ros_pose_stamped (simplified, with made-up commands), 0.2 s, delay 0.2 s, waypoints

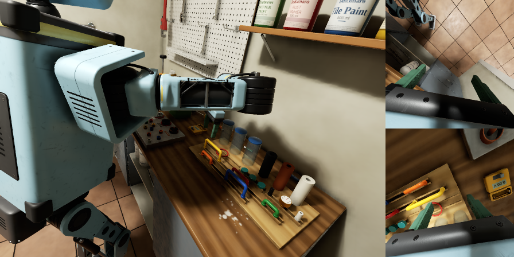R 442 -370 110, -4 5 -100, 72 70 1, 80. L 253 447 200, 0 -1 -100, 0 100 -1, 110. Base. Camera -287 -562 538, 81 31 -50, 42 -90 12
right_pose: {position: {x: 0.4416, y: -0.3696, z: 0.1100}, orientation: {x: -0.389, y: -0.921, z: -0.014, w: 0.027}}
right_gripper: {position: 0.0800}
left_pose: {position: {x: 0.2535, y: 0.4475, z: 0.2004}, orientation: {x: -0.001, y: 1.000, z: -0.005, w: 0.001}}
left_gripper: {position: 0.1100}
base: {forward: 0.0000, left: 0.0000, turn_left: 0.000}

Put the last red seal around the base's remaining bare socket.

right_pose: {position: {x: 0.4281, y: -0.4475, z: 0.0900}, orientation: {x: -0.087, y: -0.996, z: -0.002, w: 0.002}}
left_pose: {position: {x: 0.2532, y: 0.4481, z: 0.1992}, orientation: {x: 0.000, y: 1.000, z: 0.000, w: 0.000}}
base: {forward: 0.0001, left: 0.0004, turn_left: 0.001}
